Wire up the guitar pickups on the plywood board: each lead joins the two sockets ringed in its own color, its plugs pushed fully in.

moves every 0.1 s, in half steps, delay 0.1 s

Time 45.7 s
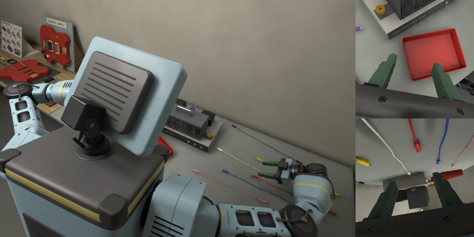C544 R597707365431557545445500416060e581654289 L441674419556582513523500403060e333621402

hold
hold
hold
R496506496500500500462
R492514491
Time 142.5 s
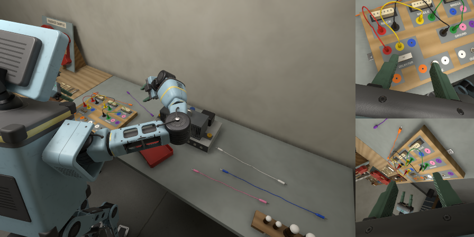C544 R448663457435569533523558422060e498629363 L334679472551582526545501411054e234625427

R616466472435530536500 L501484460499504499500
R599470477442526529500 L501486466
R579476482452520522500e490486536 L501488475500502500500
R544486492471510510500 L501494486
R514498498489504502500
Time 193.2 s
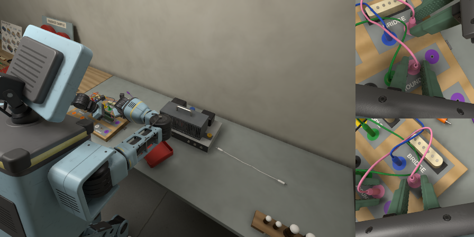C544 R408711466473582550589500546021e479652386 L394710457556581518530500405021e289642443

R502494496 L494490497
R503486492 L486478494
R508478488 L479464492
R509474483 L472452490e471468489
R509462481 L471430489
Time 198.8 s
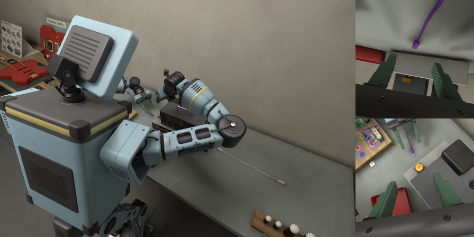C544 R478658442469582549585500553060e545628358 L453710477553557437576500564060e362657468

hold
L500510497500500500462e500498500
L500522494
L502528493
L503528492
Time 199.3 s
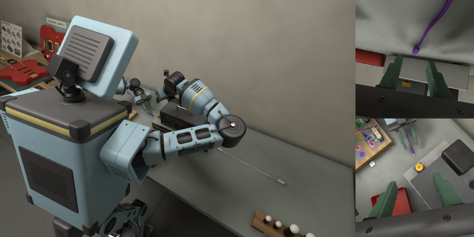C544 R478658442469582549585500553060e545628358 L453713476553557437576500565033e363658468

L503526492
L504522493
L502514496
L503506497500500500477
hold
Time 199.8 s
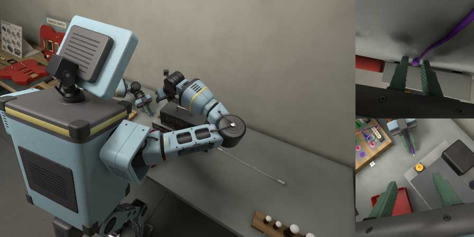C544 R478658442469582549585500553060e545628358 L453718475553557437576500565022e364661467

hold
hold
hold
hold
R497502500 L500486500
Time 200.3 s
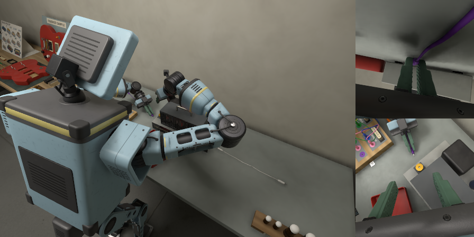C544 R478658442469582549585500553060e545628358 L453718474553557437577500564009e364661467

R496504498 L500462500501500499500
R494506497 L500424500513508493500e470452520
R493506496 L499402499529516487500e461432525
R492506494 L499384499547526481500e457416524
R490508495 L497376497559534475500e458412517
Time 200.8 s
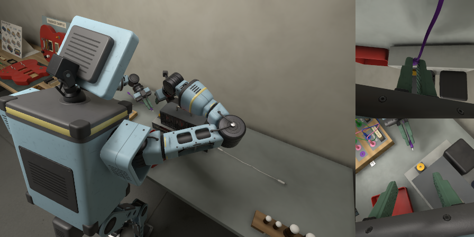C544 R477659442469582549584500554060e545628358 L453704474552561441580490559009e358652471

R490510495 L497368497565540475500e467406512
R490512495 L497370497566544480500e477406505
R489512494 L497370497566546483500e489410500
R489508494 L497366497566548485500e496408493
R489508494 L496370496567552490500e501408486
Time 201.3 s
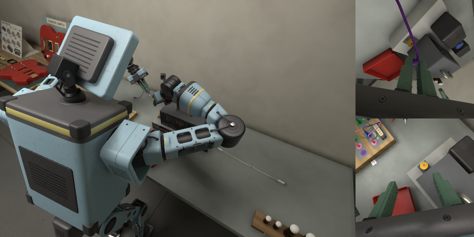C544 R474662440469582549585500553060e545629359 L452666474549580466586449501009e350628473

R490510495 L495376494567554493500e505412482
R490510495 L493382496565556497500
R490508495 L493388493566558501500
R493508496 L490400493565558505500
R493506496 L490412493562556508500e512434472
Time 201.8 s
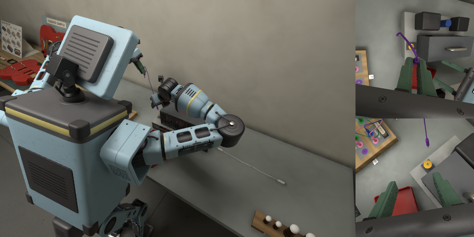C544 R471664439469582549584500554060e544629360 L451634473542590496564467431009e352605469

R493506496 L492430494552548512500
R494506497 L492448494539536510500
L496472498521520505500
hold
hold
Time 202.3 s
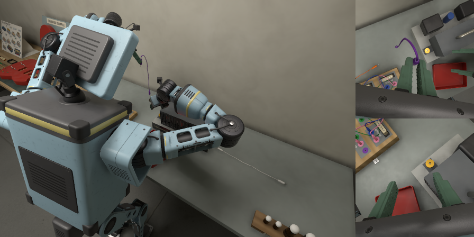C544 R470666438469582549584500554060e544630360 L449619472538591515538500407009e353593463

L500500500
hold
hold
hold
hold
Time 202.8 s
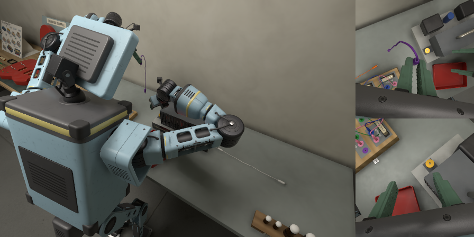C544 R470666438469582549584500554060e544630360 L449619472538591515538500408009e353593463

B494499504
B481497512
L497498494501500501500 B466494522
L496494487 B454492530
B446490535
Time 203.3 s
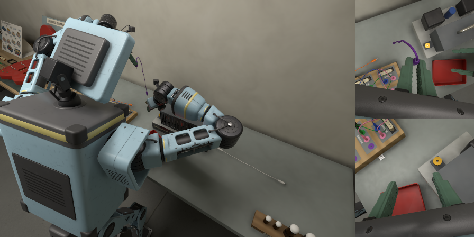C544 R464666432467582547582500557060e542630358 L441620465537592517542500409009e348593454

B443489537
B445490536
B451491532
B462493525
B477496516
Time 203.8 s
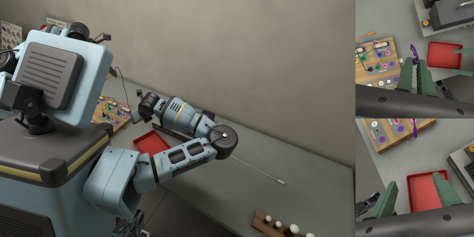C544 R449665411462582543575500567060e536630348 L423619441535591522553500415009e331593417

L503504509
hold
hold
hold
hold
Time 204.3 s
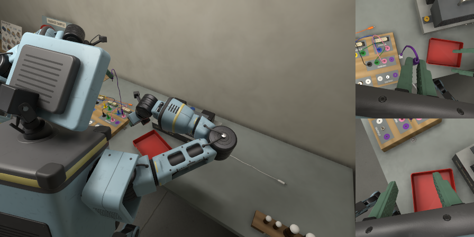C544 R447666408461582542573500569060e535630346 L420620438534592522555500417009e328593410

hold
hold
hold
hold
hold
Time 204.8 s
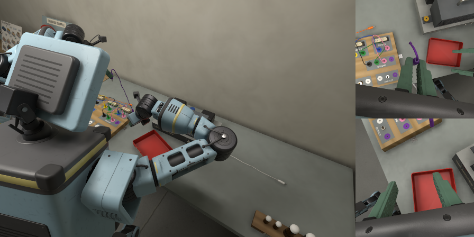C544 R447666408461582542573500569060e535630346 L420620437534591522555500417009e328593410

hold
hold
hold
hold
hold
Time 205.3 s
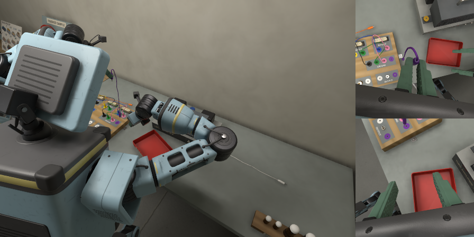C544 R447666408461582542573500569060e535630346 L420620437534591522555500417009e328593410

hold
hold
hold
hold
hold
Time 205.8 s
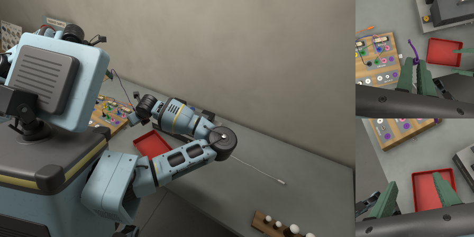C544 R447666408461582542573500569060e535630346 L420620437534591522555500417009e328593410

hold
hold
hold
hold
hold
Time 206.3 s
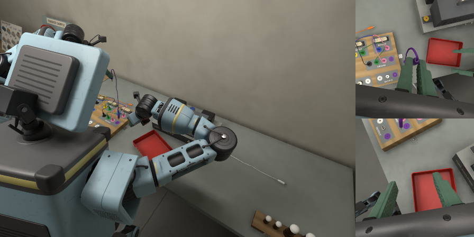C544 R447666408461582542573500569060e535630346 L420620437534591522555500417009e328593410

hold
hold
hold
hold
hold
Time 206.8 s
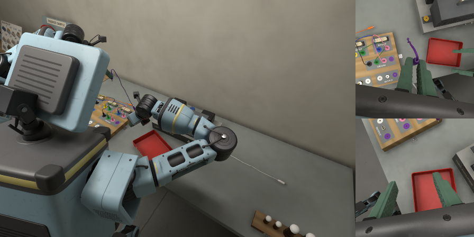C544 R447666408461582542573500569060e535630346 L420620437534591522555500417009e328593410

hold
hold
hold
hold
hold
